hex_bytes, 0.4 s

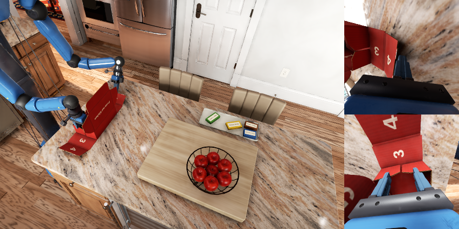R -510 1038 800, 0 100 0, -93 0 37, 61. L -387 1088 1195, -18 86 -47, 31 50 81, 0. Base. Camera 1123, 3 75 67, 100 -4 0

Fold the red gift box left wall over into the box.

8008008008008008005C77DE6F77D97FB7F47F6930800800800
